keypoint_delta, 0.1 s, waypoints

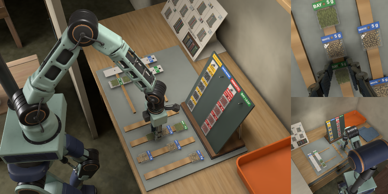R 7 1259 749, -1 100 0, 38 0 -93, 36. Base. Camera 1303, -2 80 60, 100 3 0

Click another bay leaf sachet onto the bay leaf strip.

R483477553505500497501500505 B500500500
